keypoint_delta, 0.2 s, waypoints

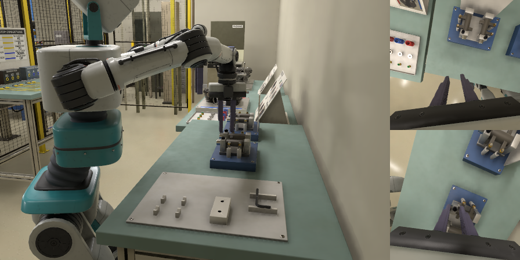R 115 336 1179, 1 100 -1, 100 -1 4, 28. L 19 255 1520, 0 100 0, 17 0 -99, 34. Base. Camera 1282, 0 28 96, 100 0 0

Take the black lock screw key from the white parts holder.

R500492500500500500500500500 L500500500 B500500500
